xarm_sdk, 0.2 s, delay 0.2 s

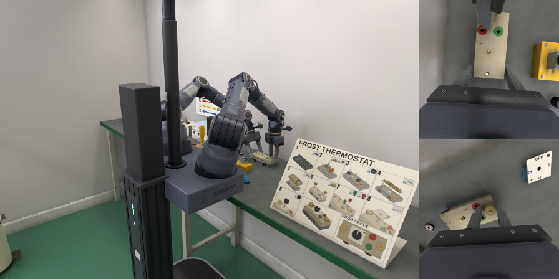R 579 -20 57, 0 -1 -100, -26 -97 0, 34. L 572 94 36, 1 -44 -90, -100 0 0, 73. Base. Camera -572 -877 612, 60 73 -31, 77 -64 0
right.set_servo_cartesian([578.6, -19.9, 56.7, 179.7, -0.3, -14.8])
right.set_gripper_position(261)
left.set_servo_cartesian([571.8, 94.4, 35.6, -179.8, -26.1, -89.9])
left.set_gripper_position(562)
base.move(0.0, 0.0, 0.0)

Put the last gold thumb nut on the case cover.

right.set_servo_cartesian([578.7, -20.4, 60.9, 179.8, -0.3, -14.8])
right.set_gripper_position(253)
left.set_servo_cartesian([572.5, 94.3, 39.8, -179.8, -26.1, -89.4])
left.set_gripper_position(647)
base.move(0.0, -0.3, 0.0)
